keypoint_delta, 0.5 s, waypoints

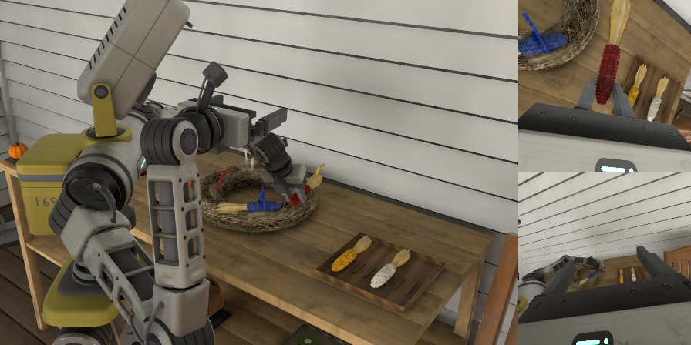R -19 282 865, 49 7 87, 87 4 -49, 110. L 98 693 1347, 35 86 38, 88 -16 -45, 31. Base. Camera 864, 0 42 91, 100 0 0

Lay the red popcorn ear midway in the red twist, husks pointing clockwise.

R500500500 L373499626440509542452497507 B500500500
